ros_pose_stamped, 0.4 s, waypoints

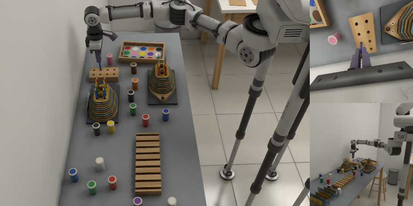R 850 -267 103, 1 0 -100, 1 100 0, 6. Base. Camera 642 919 1032, -3 -69 -72, -100 4 0
pose: {position: {x: 0.8499, y: -0.2669, z: 0.1026}, orientation: {x: 0.003, y: 1.000, z: 0.000, w: 0.003}}
gripper: {position: 0.0061}
base: {forward: 0.0000, left: 0.0000, turn_left: 0.000}

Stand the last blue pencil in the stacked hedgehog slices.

pose: {position: {x: 0.8229, y: -0.2629, z: 0.1633}, orientation: {x: -0.044, y: 0.999, z: 0.000, w: 0.003}}
gripper: {position: 0.0063}
base: {forward: 0.0000, left: -0.0002, turn_left: 0.000}
